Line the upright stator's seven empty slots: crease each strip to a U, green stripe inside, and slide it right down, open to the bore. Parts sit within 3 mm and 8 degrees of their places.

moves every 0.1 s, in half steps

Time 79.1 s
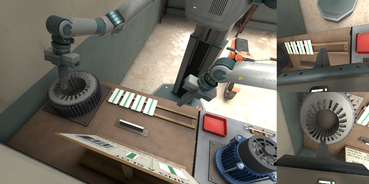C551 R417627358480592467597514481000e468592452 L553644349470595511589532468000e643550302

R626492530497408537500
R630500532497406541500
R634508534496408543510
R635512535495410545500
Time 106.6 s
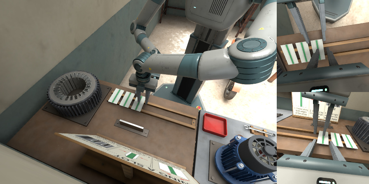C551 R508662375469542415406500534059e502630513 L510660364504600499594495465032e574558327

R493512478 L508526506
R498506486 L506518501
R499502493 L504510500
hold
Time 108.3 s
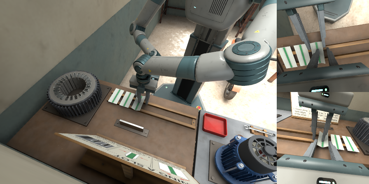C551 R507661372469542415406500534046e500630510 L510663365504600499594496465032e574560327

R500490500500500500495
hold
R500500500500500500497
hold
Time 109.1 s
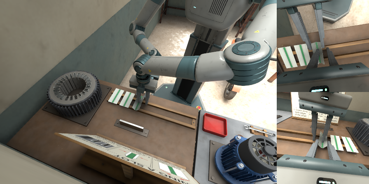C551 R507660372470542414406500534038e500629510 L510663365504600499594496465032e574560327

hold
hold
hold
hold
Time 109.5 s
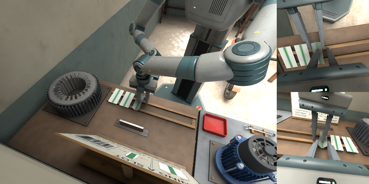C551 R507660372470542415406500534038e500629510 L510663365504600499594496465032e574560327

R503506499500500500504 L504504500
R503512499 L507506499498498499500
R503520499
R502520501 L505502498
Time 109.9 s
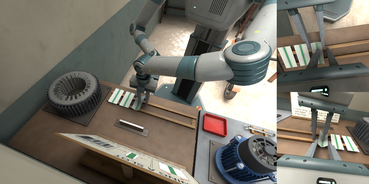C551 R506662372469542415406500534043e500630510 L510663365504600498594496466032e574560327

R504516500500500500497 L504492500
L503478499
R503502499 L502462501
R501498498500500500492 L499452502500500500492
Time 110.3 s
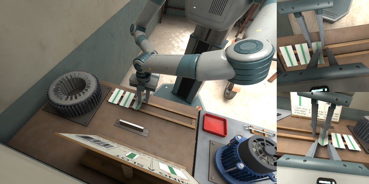C551 R507664372469542415406500534032e502630510 L510660365505600498594495466032e574559327

L488456505503500504500
R502498501500500500492 L476466508504500509492
R502494501 L470482509504500509500
L475494509502500505493
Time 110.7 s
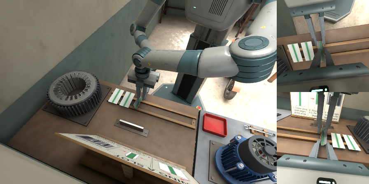C551 R507664372469542415406500534026e501630510 L507655366501600500594499466017e575556326

R502494501500500500492 L485498508
L495500504499500502496
R502496501500500500497
R503498499502500501494 L502498501500500500497
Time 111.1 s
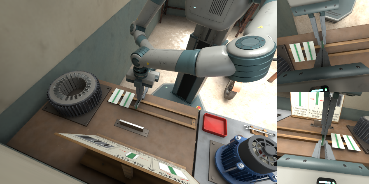C551 R507663372470542415406501534012e501630510 L505655366500600500594500466000e573556327

R503498499
L502500501
R502498501 L502508501
R502496501 L503516499e498506504
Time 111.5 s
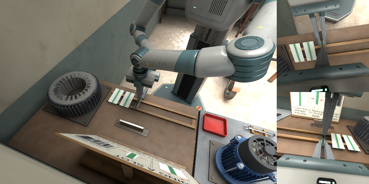C551 R507663372469543415406500534013e501630510 L505656367501600500594499466000e573557327

L503518499
R502496501 L503516499
L502512501
hold
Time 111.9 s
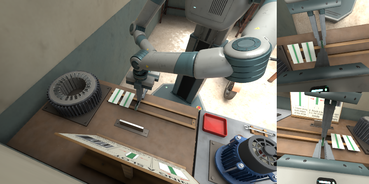C551 R507663372469543415406500534013e501630510 L505658366501600500594499466000e573558328

hold
R503498499499500502495
hold
R503498499500500500496
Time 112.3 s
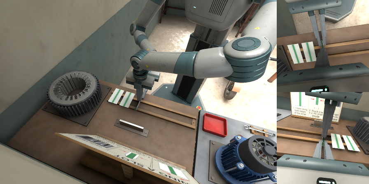C551 R507663372469542415406500534010e501630510 L505658366501600500594499466000e573558328

hold
R503498499500500500496
hold
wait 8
R503498499498500499510
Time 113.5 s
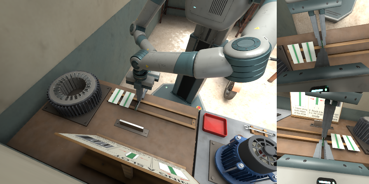C551 R507663372469543415406500534010e501630510 L505658366501600500594499466000e573558328

R503498499498500499504
R502498501500500500500
hold
R500498500500500500497
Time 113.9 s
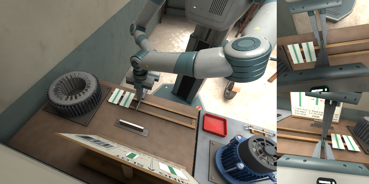C551 R507663372469542415406500534014e501630510 L505658366501600500594499466000e573558328

hold
hold
hold
R502498501 L504490500503500504500
L508476497503500508500
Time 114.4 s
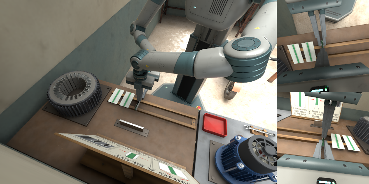C551 R507663372469542415406501534011e501630510 L505658366500600500594500466000e573558328

R502490501 L522456493507500517500
R504480502 L537444486508500527500
R504470502 L559442479512500533500
R505468503 L570444474514500537500e643484417
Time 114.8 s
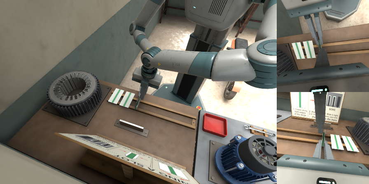C551 R507660372469542415406501534011e500629510 L509651365487599504593514466000e585554318

R505472503 L572456475514500534500e637494432
R503478504 L560468480511500526500e620498448
R501484503 L540482489507500517500e573502473
Le536502487
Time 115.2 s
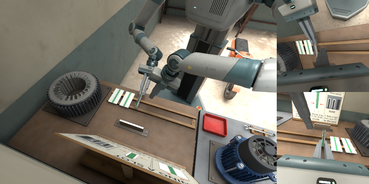C551 R507656372469542415406500534011e499629510 L520644361470595511589532468000e606553308

hold
hold
R502498501
hold
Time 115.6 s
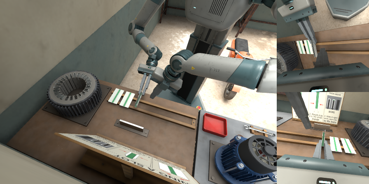C551 R507656372469542415406500534011e498629510 L520644361469594511589533468000e608553308

R499488502497502494500
R489472503491506482500
R476450503487514464500
R463434501482520448500
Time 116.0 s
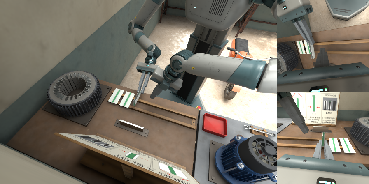C551 R505652373470542414408510537011e497628511 L520644360469594511589533468000e608553308

R448418495478524434500
R435410491476528422500
R421404488475530415500
R412404483479532410500
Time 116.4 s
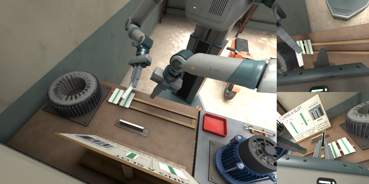C551 R495638371475542413428552546011e492624511 L520644361469594511589533468000e608553308

R403408483482534409500e447464477
R396410479487534409500e445462467
R392418477491536409500e447462459
R388424477495536411500e446460449
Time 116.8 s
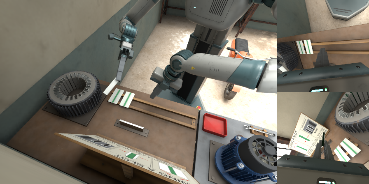C551 R475622367483548414483585550011e483618507 L520644361469595511589533468000e608553308

R384434475499538411500e450462440
R380442475501542412500
R378450474503546413500
R377458476504548414500
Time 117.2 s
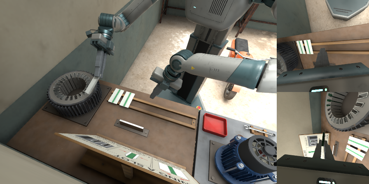C551 R454613363489556418539579548011e475611496 L520644361469595511589533468000e608553308

R376468478506552415500
R378476479508556416500
R381488481509560419500
R387498484510562421500
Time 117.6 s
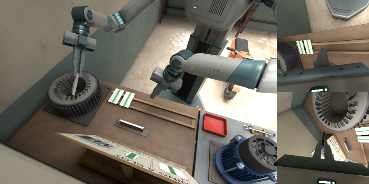C551 R435609359493563423580550533011e470605482 L520644361469595511589533468000e608553308

R399508490509560428500
R415516494508556437500
R436522498508548450500
R455522499506540463500
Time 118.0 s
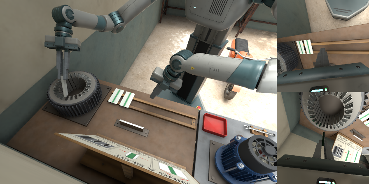C551 R418612357495570428600509502011e467600470 L520644361469595511589533468000e608553308

R473520499504528475500
R488518501
R497512501
R502508501500502500500
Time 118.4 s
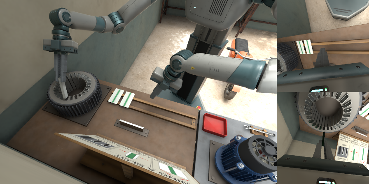C551 R415615357494571430600500493011e468599467 L520644361469595511589533468000e608553308

R502504501
R502502501
hold
hold
hold
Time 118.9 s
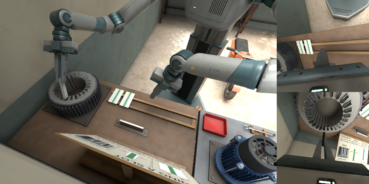C551 R415616357494571430600501492011e468600468 L520644361469595511589533468000e608553308

R502508501503500499500
R501516503
R502518501503500499500
R502514501505500498500
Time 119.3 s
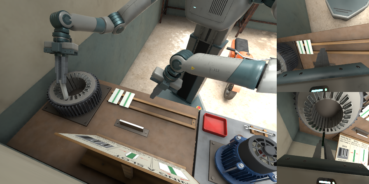C551 R415618357495572431600500492011e468600467 L520644361469595511589533468000e608553308

R502510496512500499500
R502508492519500499500
R501510480528500499500
R500514475535500498500
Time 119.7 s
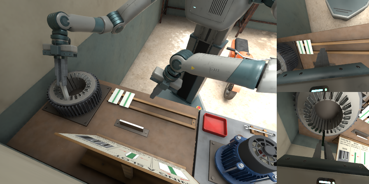C551 R415621356495578438600500492011e467596463 L520644361469595511589533468000e608553308

R500522470538500497500
R502532474535500498500
R503542481525500500500
R503550490
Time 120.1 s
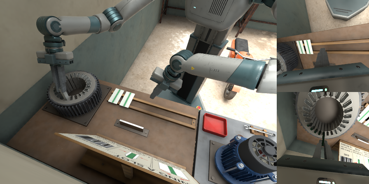C551 R415626351497589454600500493011e466586449 L520644360469595511589533468000e608553308

R502552496
R502548501500502500500
R502536501496502500500
R502522501
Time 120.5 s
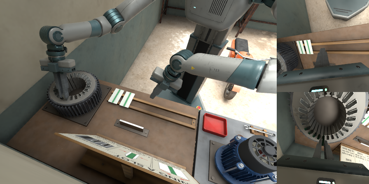C551 R414635351497590456600500492011e468588448 L520644361469595511589533468000e608553308

hold
R504502502497500501500
hold
hold
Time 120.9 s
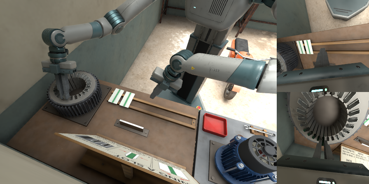C551 R415636351496589454600500492011e468590449 L520644361469595511589533468000e608553308

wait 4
R504496502
hold
hold
hold
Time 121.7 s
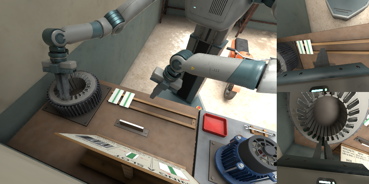C551 R415636351496589454600500492011e468590449 L520644361469595511589533468000e608553308

R503496504500500500506
hold
hold
hold
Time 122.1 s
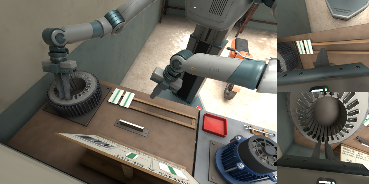C551 R415636351496589454600500492017e468590449 L520644361469595511589533468000e608553308

R502496501
R502492501
R502490501
hold
hold
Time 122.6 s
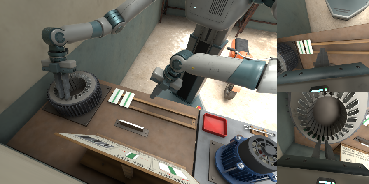C551 R415635351496589454600500492017e468590449 L520644361469595511589533468000e608553308

hold
R503494508500500500483
R502492517
R502494522
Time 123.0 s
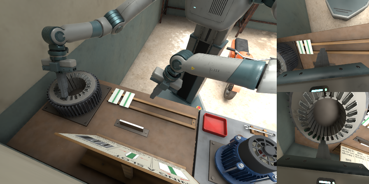C551 R415635352496589454600500492000e468590450 L520644360469595511589533468000e608553308

R503500520
R504512513
R505518507
R503516499
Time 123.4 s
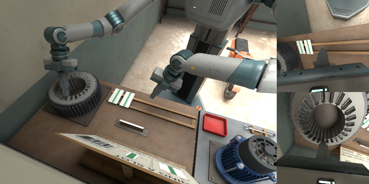C551 R415637354496589454600500492000e468592453 L520644361469595511589533468000e608553308

R501506494
hold
hold
hold
R501492498
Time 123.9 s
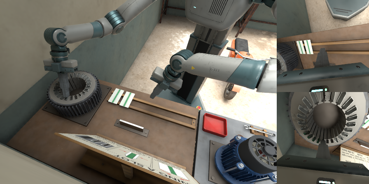C551 R415637354497589454600500492000e468592452 L520644361469595511589533468000e608553308

R503482499499498502500
R507468499498490504500
R514458503496480507500
R529450506493466514500
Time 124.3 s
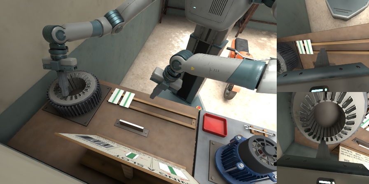C551 R415633353497588453600501497000e467591452 L520644360469595511589533468000e608553308

R546450511490452519500
R567458519485438528500
R584466526482428534500
R596480537480420542500
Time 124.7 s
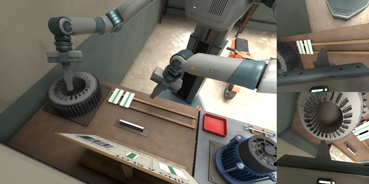C551 R425626356500585447595517528000e466595462 L520644360469594511589533468000e608553308

R604488543479418545510
R609498550476418551507
R609506555477420553504e518548611
R607514558477422558500
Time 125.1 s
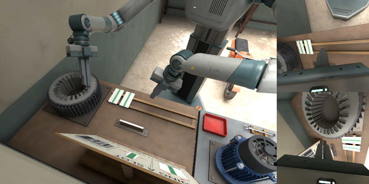C551 R442626364504578437563547562004e468603481 L520644361469594511589533468000e608553308

R606520560475426561519
R603526563476430564500
R601532562475434568509
R599538561476438571500
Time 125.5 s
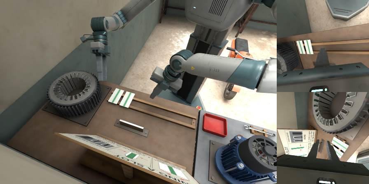C551 R459630374504570429512570570032e472608502 L520644361469594511589533468000e608553308

R595542559478444577511e543516615 L499498502500500500510
R593548555479448579500e551518606 L487500504499500497507
R589550549480452585511 L467500507498500495512
R586556543485458589500 L437502512497500489500
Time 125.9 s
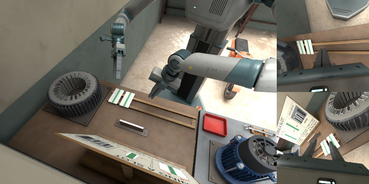C551 R475638384497561421457571556054e480611521 L518644361471595511589531468008e605553309

R581560536488462591506 L413506515495500484516
R576564524493468591500e592554544 L399512520492500480500
R565566514497474588500 L399520520490500477508
R555562499498482580500 L414528518490500477500
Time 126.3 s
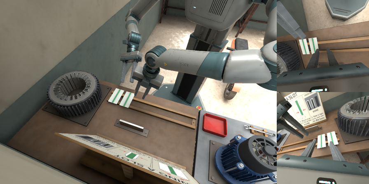C551 R487649388484551416417538539060e495619530 L502646364481598508592520467032e585553318

R541556490501488571500 L432534514491500475500
R527546483502492557500 L454536510491500477500
R516536479505494543500 L472536506492500480500
R505526482502498526500 L487532502492500485500
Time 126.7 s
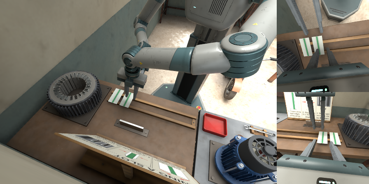C551 R493658386472543414406505534060e508628529 L492653366496600503594505466032e569556331

R499514484 L497524501494500490500
R499508488 L501514498
R499502493
R500500496
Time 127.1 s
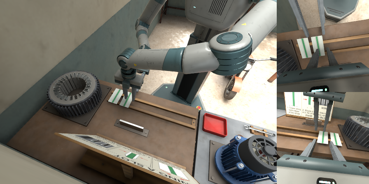C551 R492660384469542415406500534060e511630526 L491656366501600500594500466032e565558335

L504498500500500500500
R501500498
hold
L502498501
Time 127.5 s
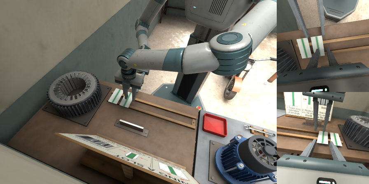C551 R492660384469542415406500534060e510630526 L492656366501600500594499466032e565559335

hold
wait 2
R500504491 L509514521497500496500e484502517
R496510482502500501500 L515530540496500491500
R493516474 L515538540
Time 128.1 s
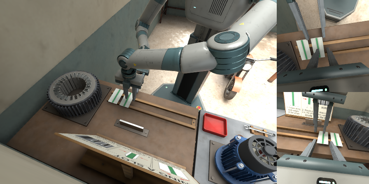C551 R492661382469542415406500534060e510630525 L493658368503600499594497466032e563559337

R492516476 L510534523
R495512479 L506526505
R498506483 L506518501
hold
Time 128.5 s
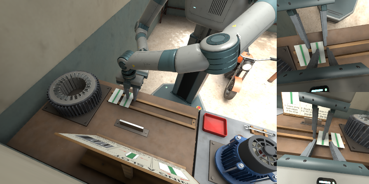C551 R490664378469543415406500534060e510631521 L493663371505600498594495466032e562562340

L504506500
hold
R500498500500500500495
hold
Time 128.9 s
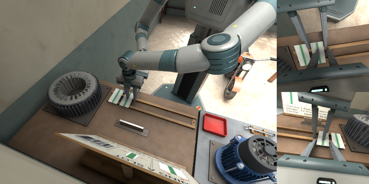C551 R490664378469543415406500534059e509632520 L493663371504600499594496466032e562562340

hold
R503498499500500500495
hold
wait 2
R503496499500500500495
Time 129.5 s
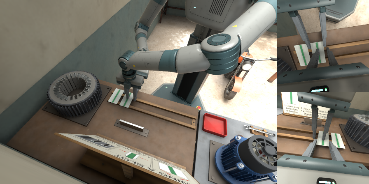C551 R490664378469543415406500534054e509632520 L493663371504600499594496466032e562562340

R503492499
R503486499
R503482499
R503482499
